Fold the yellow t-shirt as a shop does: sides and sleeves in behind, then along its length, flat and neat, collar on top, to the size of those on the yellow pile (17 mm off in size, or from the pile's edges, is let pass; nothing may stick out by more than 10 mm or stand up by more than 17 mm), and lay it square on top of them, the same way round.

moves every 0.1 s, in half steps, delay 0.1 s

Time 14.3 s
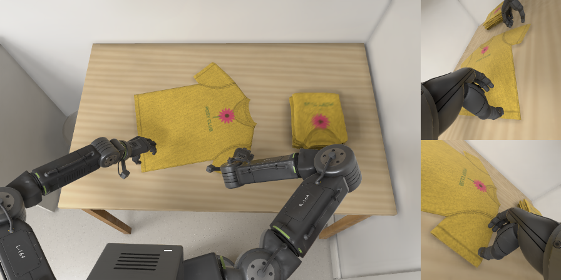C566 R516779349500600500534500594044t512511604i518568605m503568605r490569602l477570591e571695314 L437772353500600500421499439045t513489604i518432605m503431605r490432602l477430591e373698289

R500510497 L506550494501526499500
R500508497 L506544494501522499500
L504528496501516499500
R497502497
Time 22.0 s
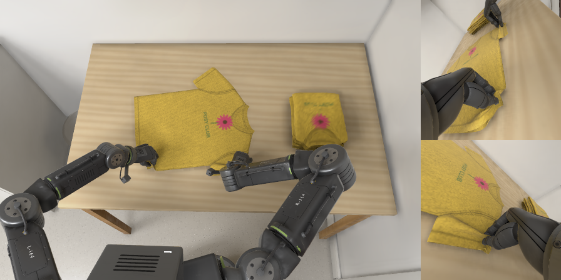C566 R516784348500600500533500594000t513530605i517543606m504541606r490538603l477539592e569698315 L438784352500600500413500451000t512468605i517455606m505456606r489461602l477460591e376710290

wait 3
R501494499 L499498499
R500484500501500499500 L500488497
R501472501 L500478497
R500460503504498499500 L501468499500498500500
R500452503504496499500 L503462497
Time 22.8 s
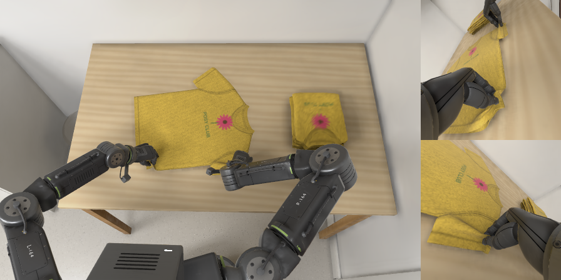C566 R516782349501600501533499594000t513530605i517543606m504542606r490538603l477539592e571697314 L439783352500600500413500451000t512468605i517455606m505456606r489461602l477460591e375708290

R499446504504496499500 L506456497501496499500
R499440507504494499500 L506454497
R501436510507494499500e517472483 L506450497501494499500
R501430513509492497500 L507446496501494499500
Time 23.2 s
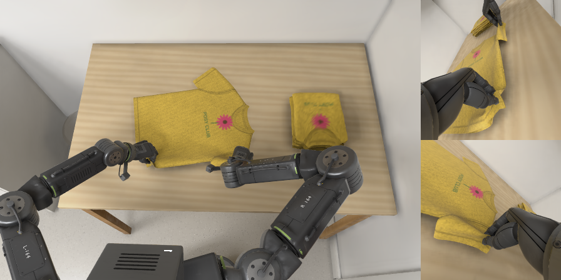C566 R516773350501600503531497595000t513530605i517543606m504542606r490538603l477539592e574693311 L440775352500600500414500450000t512468605i517455606m505456606r489461602l477460591e373704289

R503426514509490497500 L510442496501492499500e494458500
R504422518509488497500 L511440494503492497500e497456503
R506420520510488499500 L513438496503490497500
R507418524511486497500 L514438494503488494500
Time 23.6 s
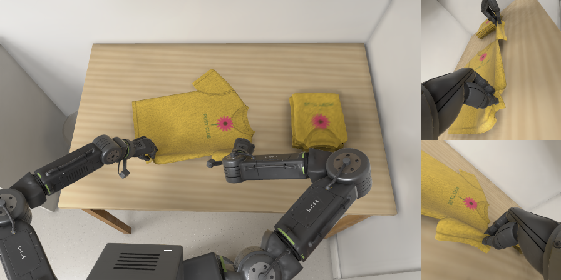C566 R516761353502600508525492596000t513531605i517543606m504542606r490538603l477539592e578690307 L441766352501600502416502446000t512468605i517455606m505456606r489461602l477460591e372696289

R507416524513486499500e521482470 L514436494503488494500
R507418524511486497500 L516438493503488494500
R507422524513486499500 L514440494503488494500
R507428524511486497500 L514446494503488494500
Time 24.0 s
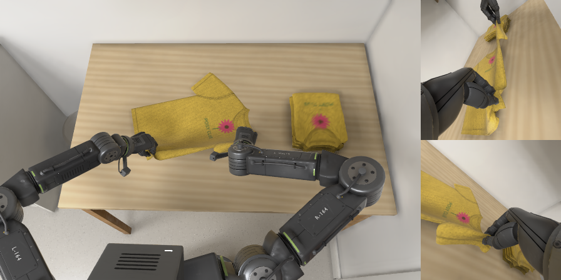C566 R518747358503599515517485597000t513531605i517543606m504542606r490538603l477539592e582687302 L444756352504600503420505440000t512468605i517455606m505456606r489461602l477460591e371689288

R507436521511488497500 L511452494503490494500
R503454514 L509466494
R503476506504496499500 L503482497503496497500
R500490500
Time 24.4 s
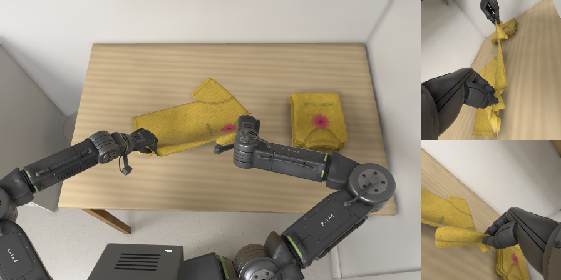C566 R519737362503598520511480597000t513531605i517544606m504542606r490538603l477539592e584687299 L446748351506600505423508436000t512468605i517455606m505456606r489461602l477460591e371686287

hold
hold
hold
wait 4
R503480506503496500500 L503482492500496500500
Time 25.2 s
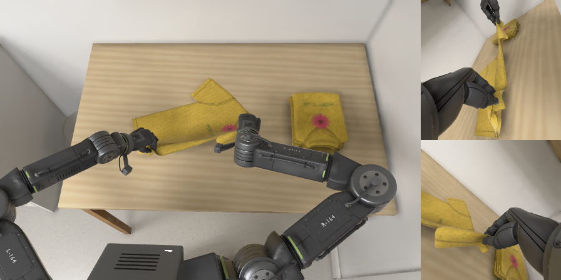C566 R519737362503598521510479597000t513531605i517544606m504542606r490538603l477539592e584687298 L446748351507600506424509436000t512468605i517455606m505456606r489461602l477460591e371686287

R507460513504492501500 L510466487501492499500
R511444517506490500500 L514450483503490497500
R514436520506488500500 L517442480503490497500e501460493
R514430523506488500500 L520438480503488497500e503456492
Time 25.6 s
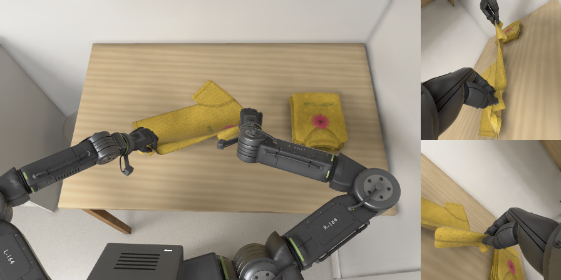C566 R521729365502597523506477597000t513531605i517544606m504542606r490538603l477539592e586687296 L448742350508599507427510432000t512468605i517455606m505456606r489461602l477460591e371681286

R514428526506486500500 L521436479503486497500e506454492
R514424526507486501500 L526436478504486496500
R514422526508486500500 L528432478504486496500
R514422526508486500500 L530432476504484496500
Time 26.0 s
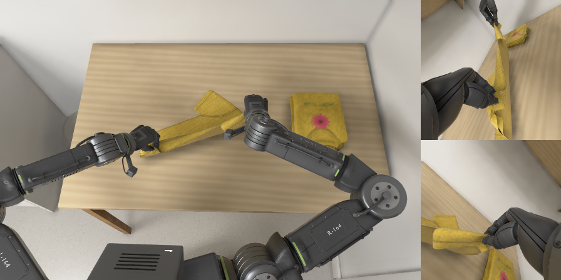C566 R523717370499597526498474596000t514531605i517544606m504542606r490538603l477539592e588686293 L452731346509599510433513427000t511468605i517455606m505455606r489461602l477460591e371674285

R513422527508484500500 L533430473504484496500
R513422527507482501500 L536430473504482496500
R511422528507482501500e497482500 L537430472504482496500
R510424527507482501500e496478501 L538432473506482497500
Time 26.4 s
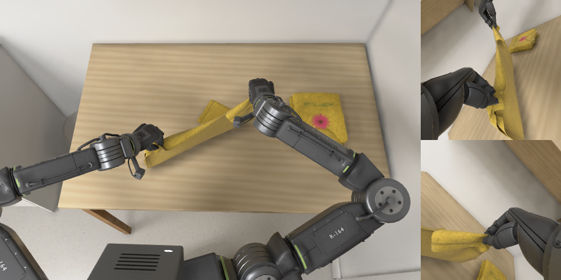C566 R525705375496595529489470595000t514531605i517544606m504542606r490538603l477539592e588684292 L458719343510599513441517421000t511468605i517455606m505455606r489461602l477460591e374667284

R507424527507482501500 L543434472506482497500
R505428525507482501500 L543436472506482497500
R505432525507482501500 L545438472506482497500e541452499
R504436524507484501500 L547442471504480496500
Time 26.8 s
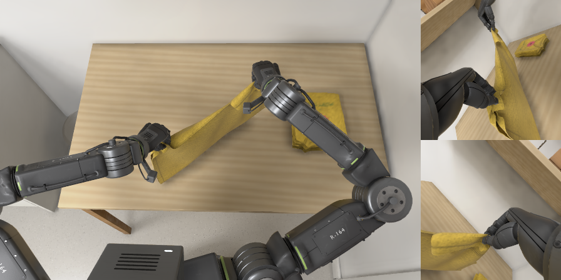C566 R527693380492594532479467592000t514531605i517544606m504542606r490538603l477539592e587681293 L465709339510598517450520416000t511468605i517455606m505455606r489461602l477460591e379660284

R503438523507484501500 L550442471506480497500
R500440523507482501500 L551444469504480499500
R498444521507482501500 L553446471504482499500
R498446521507482501500 L555450471504482499500
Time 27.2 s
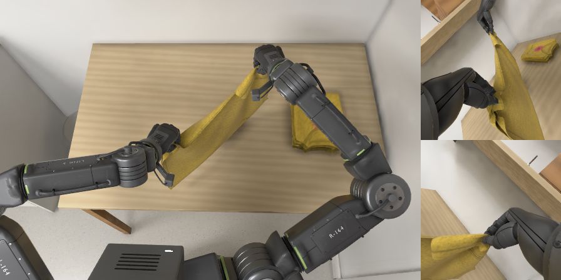C566 R527683384488593534470464588000t514532605i517544606m504542606r490538603l477539592e585678295 L474700334509597521460523411000t511468605i517455606m505455606r489461602l477460591e388652284

R496448521507484501500 L555452471506482497500
R496452518504484501500e483474514 L558454471506482497500
R494454517504484501500 L557456472506482497500
R493458516504484501500 L557458472506482497500e574460489
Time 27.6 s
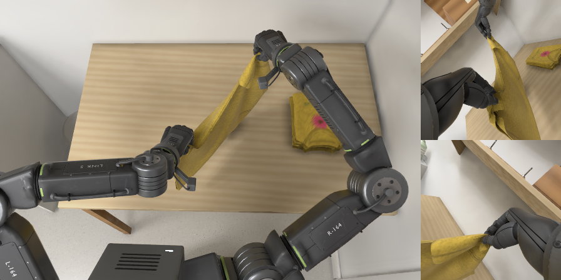C566 R527675388484592535462461584000t514532605i517544606m504542606r490538603l477539592e582674297 L484692330508597525470526408000t511467605i517455606m506455606r489461602l477460591e399645283

R493460516504484501500 L557462472504482499500e575462488
R491464514504486501500t503536480 L558466474504484499500e578458477
R490468513504486501500 L557468475504484499500e579458469
R490472510504486501500 L553472476504486499500e574464469
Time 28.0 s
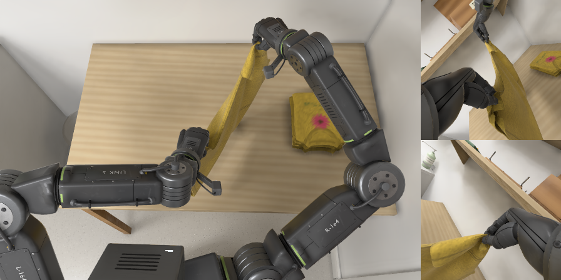C566 R525669391480591535455460580000t514532605i517545606m504542606r490538603l477539592e579671300 L494686326506596527480528406000t511467605i517455606m506455606r489461602l477460591e411638279

R490474510504488501500 L548474478504486499500
R490478510503490503500 L547478479504488499500
R490482507503490503500 L541480482504488499500e560484478
R493488504 L528486486e544486479
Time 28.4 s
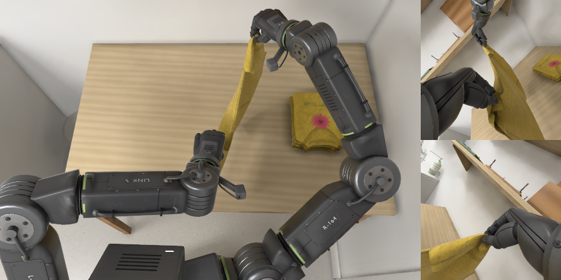C566 R524666393477591535450458576000t514532605i517545606m504542606r490538603l477539592e577670302 L502682323504595530487530406000t511467605i517455606m506455606r489461602l477460591e422634276

hold
R497494497
hold
hold
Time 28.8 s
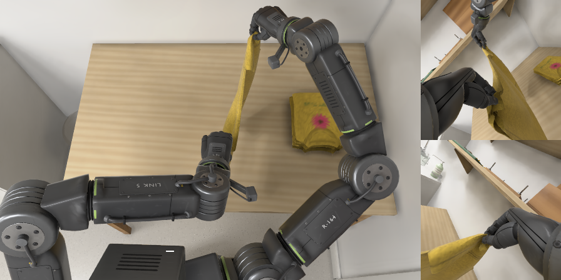C566 R524665393476590535449457575000t514532605i517545606m504542606r490538603l477539592e577670303 L504681322504595531489531406000t511467605i517455606m506455606r489461602l477460591e425633273

R497498497
hold
hold
hold
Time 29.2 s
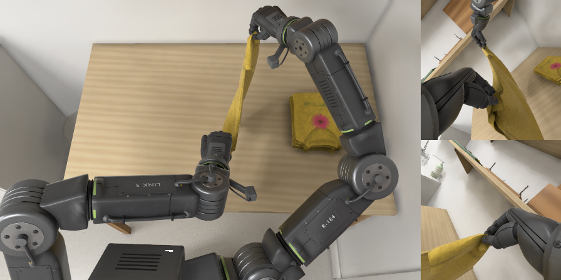C566 R524665394476590535449457575000t514532605i517545606m504542606r490538603l477539592e577670303 L504681323504595531489531406000t511467605i517455606m506455606r489461602l477460591e425633273

hold
hold
hold
hold
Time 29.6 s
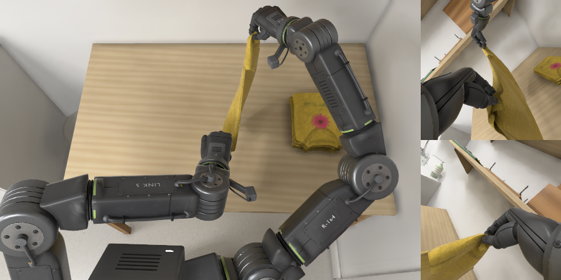C566 R524665394476590535449457575000t514532605i517545606m504542606r490538603l477539592e577670303 L504681323504595531489531406000t511467605i517455606m506455606r489461602l477460591e425633273

hold
hold
hold
hold
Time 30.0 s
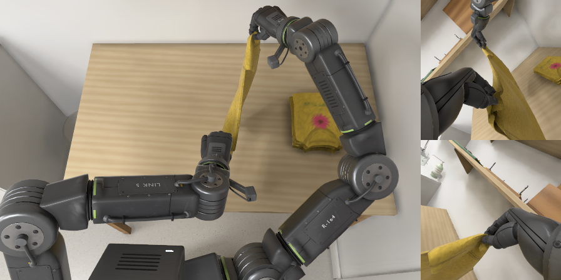C566 R524665394476590535449457575000t514532605i517545606m504542606r490538603l477539592e577670303 L504681323504595531489531406000t511467605i517455606m506455606r489461602l477460591e425633273

hold
hold
hold
hold
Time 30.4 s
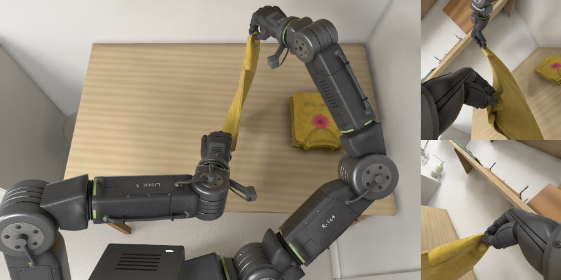C566 R524665394476590535449457575000t514532605i517545606m504542606r490538603l477539592e577670303 L504681323504595531489531406000t511467605i517455606m506455606r489461602l477460591e425633273

R497510500499498499500 L504510499
R494522503 L510522501497498500500
R493532504 L513532504
R490538507 L514536506496498501500
R489540506 L510540504496498501500
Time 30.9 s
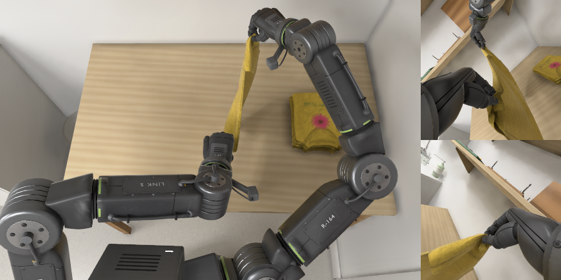C566 R523669394476591535449458575000t515532605i517545606m504542606r490538603l477539592e577671303 L505685323503596529489530405000t511467605i517455606m506455606r489461602l477460591e428635275

R484540504501498499500 L506540503
R480542503 L499542501497498500500
R473540501500496500500 L492542500497496500500
R465542501500496500500 L483542500497496500500
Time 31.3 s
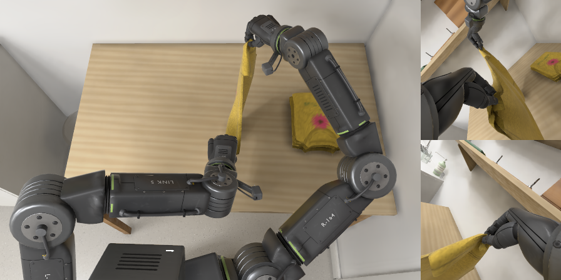C566 R521676396476591535448458574000t515532605i517545606m504542606r490538603l477539592e577674304 L506692324502596527490527404000t511467605i517455606m506455606r489461602l477460591e430637278

R459542501500494500500 L475542500497496500500
R452544502500494500500e489502514 L465542501499496499500e477522528
R446544502500494500500 L456544501499496499500e470524529
R438544502500494500500 L449544502497494500500e467522527
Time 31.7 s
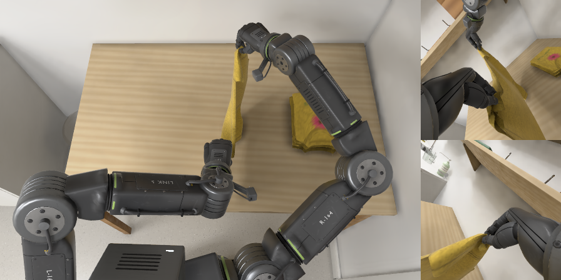C566 R514683397475591534446458573000t515532605i517545606m504542606r490538603l477539592e576674306 L502700325502597526492526404000t511467605i517455606m506455606r489461602l477460591e426640281

R432544502500494500500 L445546501e463526528
R432544502500494500500 L442546501499494501500e456532532
R432544502500494500500 L442546501499494501500e455534531
R434548501500492500500 L442548501e452538531
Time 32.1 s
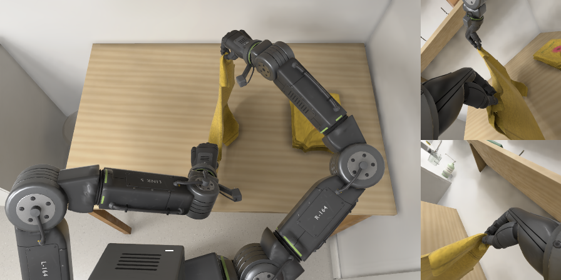C566 R503691398474591533443458571000t515532605i517545606m504542606r490538603l477539592e572674310 L493707326501597525495525403000t511467605i517455606m506455606r489461602l477460591e419644286

R434548501 L442548501497496500500e450542532
R435550500500494500500 L443550500496496499500e455534522
R434548501501494501500 L445548501496496499500e455532519
R434550501501494501500 L442550501494496497500
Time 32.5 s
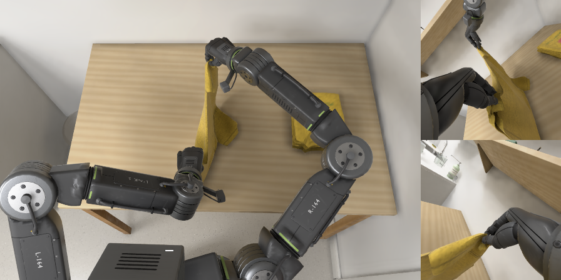C566 R492700399473591531441459569000t515532605i517545606m504542606r490538603l477539592e567675314 L484716327501597524498524403000t511467605i517455606m506455606r489461602l477460591e411650290

R434548501501494501500 L442548501496496496500
R434548501500494500500 L439550501494496494500
R434548501500494500500 L441550500496496493500
R436548501500494500500 L442548501496496493500
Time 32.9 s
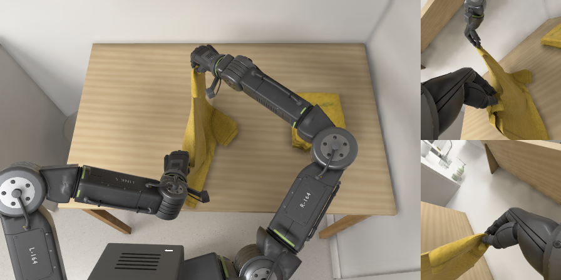C566 R481708400472591531438458567000t515532605i517545606m504542606r490538603l477539592e561676319 L474724327503598521500521402000t511467605i517455606m506455606r489461602l477460591e403655292

R436548501500494500500e452504528 L443548500496496493500
R438546500500494500500e452508528 L445546501494496494500
R439546498e450508527 L446546500494496494500
R439544498501496501500 L446546500494496494500
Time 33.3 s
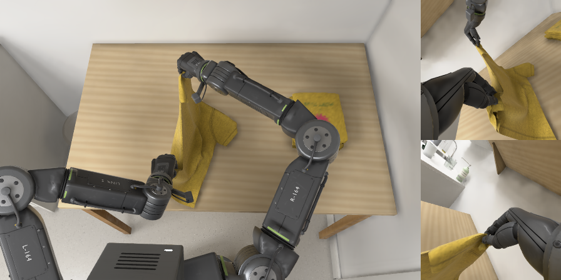C566 R471716400471591529436459565000t515532605i517545606m504542606r490538603l477539592e553677324 L465732328507598518503518402000t510467605i517456606m506455606r489461602l477460591e394660292

R443544500503496500500 L448544501496496496500e452528494
R446542500503496500500 L449542500497496494500e456528493
R448542498503496503500 L452542500497496494500e458528491
R451540498503496503500 L455540500497496494500
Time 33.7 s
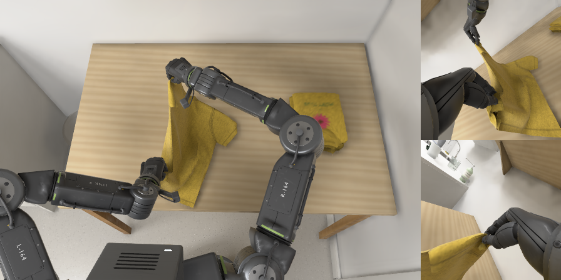C566 R462724401470591529435458563000t515532605i517545606m504542606r490538603l477539592e546680327 L457740328510598516506516401000t510467605i517456606m506455606r489461602l477460591e386665291

R451538498503496503500 L456540501496496496500
R455536500 L458536500496496496500
R456536498503498503500 L460536500496498496500
R459534498503498503500 L463532500497498494500
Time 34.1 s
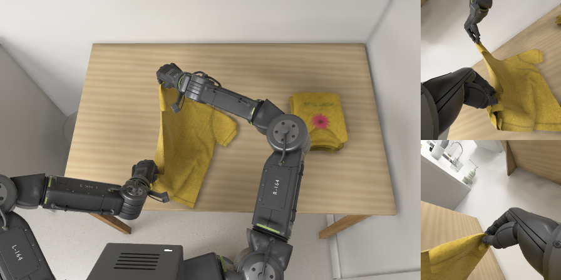C566 R454731401468590530434456561000t515532605i517545606m504542606r490538603l477539592e540685330 L450747329512598514508513401000t510467605i517456606m506455606r489461602l477460591e380670290

R462532498504498504500 L465530501497496494500
R465528498 L466530500e472520488
R470524498503498503500 L470526498497496497500
R479516498 L480518497
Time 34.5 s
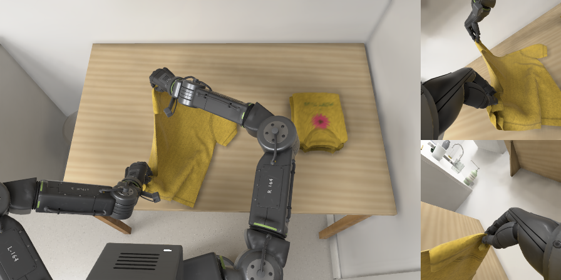C566 R447736402466589531434454560000t515532605i517545606m504542606r490538603l477539592e536691331 L444752329515598513510511401000t510467605i517456606m506455606r489461602l477460591e375674288

hold
R497502497
hold
hold
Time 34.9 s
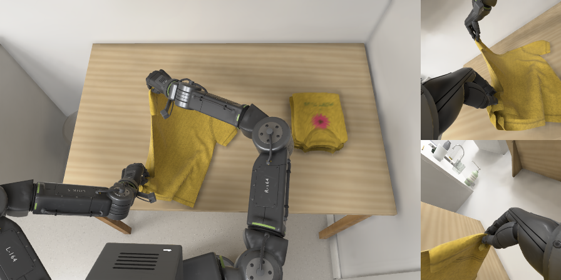C566 R445738402466589531434454559000t515532605i517545606m504542606r490538603l477539592e535692332 L442754329516598512511510401000t510467605i517456606m506455606r489461602l477460591e374675287

hold
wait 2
B500501500
B504509500
L499498499 B509522500
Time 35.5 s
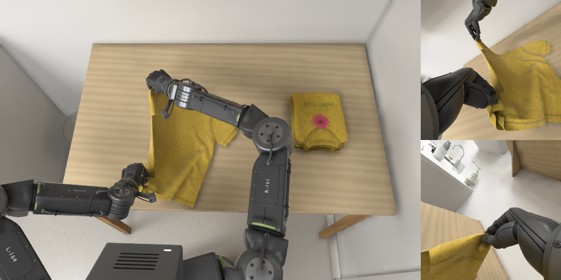C566 R445738402465588531434453559000t515532605i517545606m504542606r490538603l477539592e533692332 L442753329515598512511510401000t510467605i517456606m506455606r489461602l477460591e372675287

L492500500500500497500 B514536500
B517544500
B518544500
B515536500
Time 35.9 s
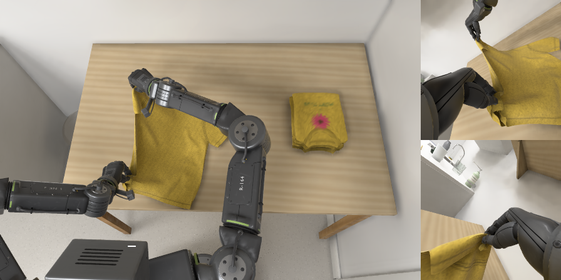C566 R424738404466589531434454559000t515532605i517545606m504542606r490538603l477539592e514692334 L421754332517598512511510401000t510467605i517456606m506455606r489461602l477460591e353675289

B509523499
hold
hold
hold
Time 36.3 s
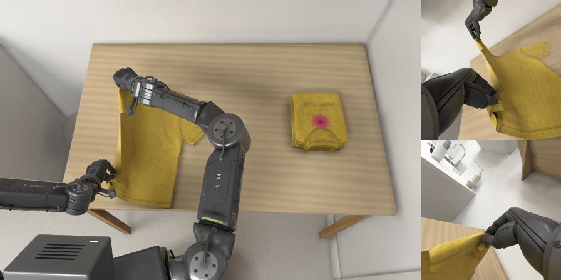C566 R420738405466589531434454559000t515532605i517545606m504542606r490538603l477539592e510692334 L417754332516598512511510401000t510467605i517456606m506455606r489461602l477460591e348675290

hold
hold
hold
hold
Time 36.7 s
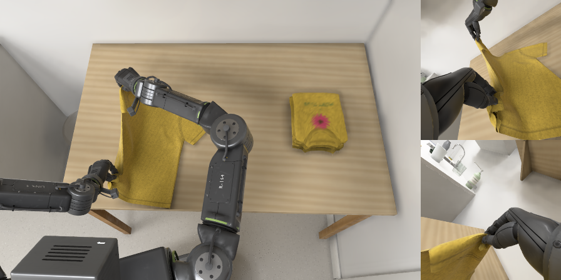C566 R419738405466589531434454559000t515532605i517545606m504542606r490538603l477539592e509692334 L416754332516598512511510401000t510467605i517456606m506455606r489461602l477460591e348675290

hold
hold
hold
hold
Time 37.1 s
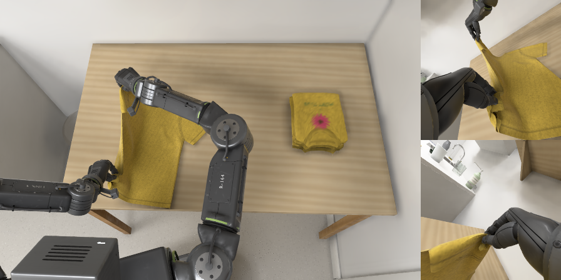C566 R420738405466589531434454559000t515532605i517545606m504542606r490538603l477539592e509692334 L417754332516598512511510401000t510467605i517456606m506455606r489461602l477460591e348675290

hold
hold
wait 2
R492504497 L493506499
R480512497 L484512498
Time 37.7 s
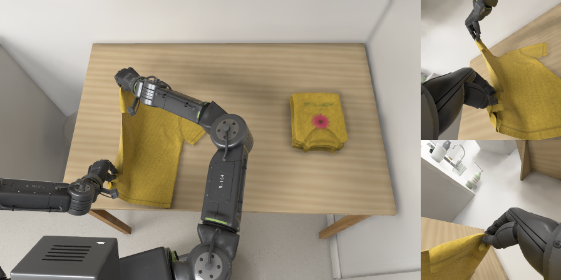C566 R420738405466589531434454559000t515532605i517545606m504542606r490538603l477539592e509692334 L417754332516598512511510401000t510467605i517456606m506455606r489461602l477460591e348675290

R469518497501498501500 L476518498499498499500
R463522497 L473522498
R460524497501498501500 L470526498499496499500
R458526497501498501500 L469528500499496499500e475532486
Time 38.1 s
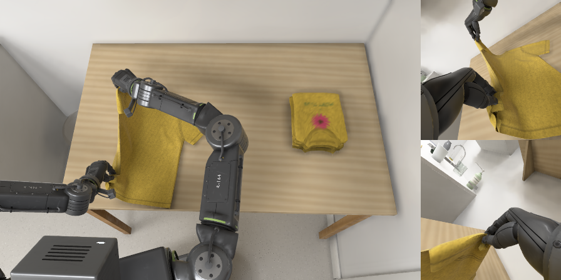C566 R415741405465588531434453559000t515532605i517545606m504542606r490538603l477539592e504696335 L413757332517598511512510401000t510467605i517456606m506455606r489461602l477460591e344678288

R456526498 L467528498499496499500e466540480
R453528498503498503500 L465530498e466542477
R452528497 L465530498499498499500e466544474
R452532497503498503500 L465532498497498497500e466546471
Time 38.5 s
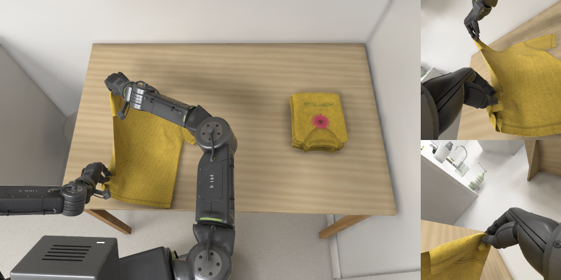C566 R407746405464588531433452557000t515532605i517545606m504542606r490538603l477539592e496700336 L407762333517598511514509401000t510467605i517456606m506455606r489461602l477460591e339685285

R453530498501498501500 L463532500497496497500e470540473
R453530498501498501500 L463532500e478530477
R455528500501498501500 L465530498499496499500e478524477
R456528498 L467528498e480528477
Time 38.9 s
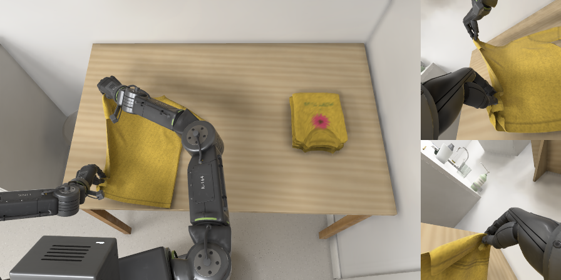C566 R399751406463587531433451556000t515532605i517545606m504542606r490538603l477539592e486703335 L401767333519598510515507401000t510467605i517456606m506455606r489461602l477460591e334690280

R459526498503498500500 L469528500499496499500
R462524495503498500500 L472526500
R466520497 L475524500
R472516497503498503500 L477520500499498499500
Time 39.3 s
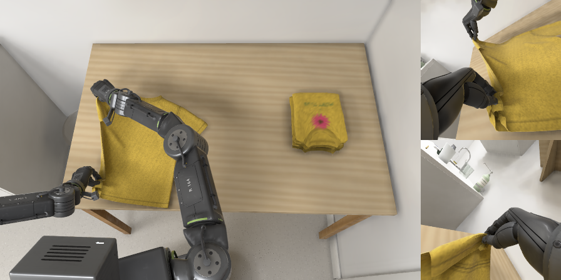C566 R392756406462587531432451555000t515532605i517545606m504542606r490538603l477539592e475704333 L396772333519598509517506402000t510467605i517456606m506455606r489461602l477460591e331694277

R480508497 L484512498e490518484
hold
hold
hold
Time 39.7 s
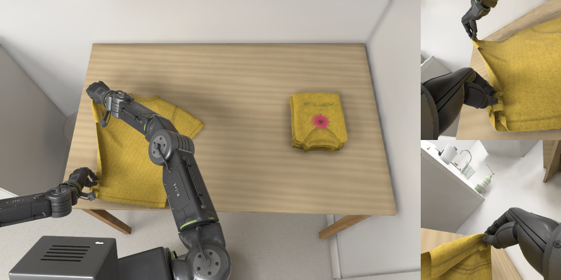C566 R388758406461586531433450554000t515532605i517545606m504542606r490538603l477539592e469704331 L393774333520598509518505402000t510467605i517456606m506455606r489461602l477460591e330697275

hold
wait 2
L504500499
hold
hold
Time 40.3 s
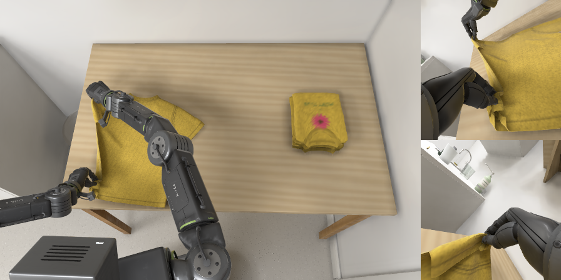C566 R388758406461586532433450554000t515532605i517545606m504542606r490538603l477539592e469704331 L393774333520598509518505402000t510467605i517456606m506455606r489461602l477460591e330697275

hold
R506498494
R511500494497500497500 L504500499500500503500
R518504493494500494500 L507502499499500504500
R527508493494498491500 L510504499497498506500
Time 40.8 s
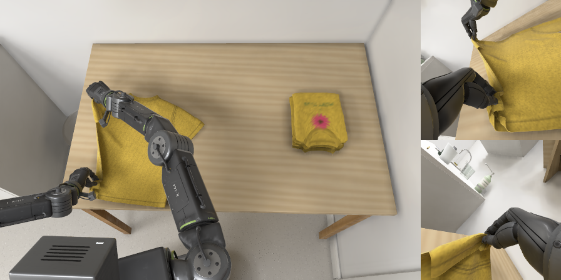C566 R389759406461587531432451554000t515532605i517545606m504542606r490538603l477539592e469702331 L394775333519598509518505402000t510467605i517456606m506455606r489461602l477460591e331697276

R533510493493498490500 L511506500497498506500
R538512493493498490500 L513506499497498506500
R540512492492500489500e510478504 L513506499497498508500
R544514493492500489500e511482506 L513506499497498508500
